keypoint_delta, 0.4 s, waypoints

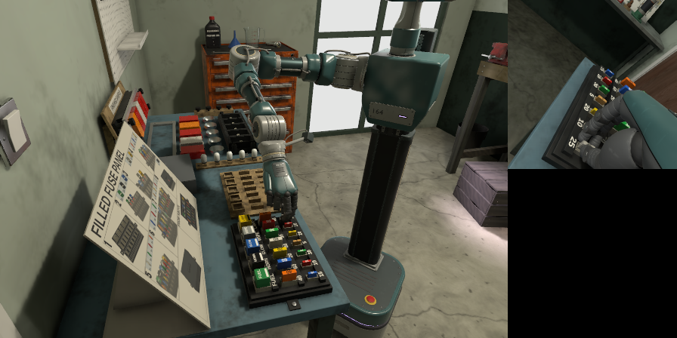R 80 506 636, 1 100 -9, 23 -9 -97, 0, tips 15 39 124, 24 54 126, 7 54 125, -10 43 56, -22 42 51. Camera 556, 0 51 86, 100 0 0

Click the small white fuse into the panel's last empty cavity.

R499502499501500503501501503t502520491i497489496m499490495r500500500l500500500
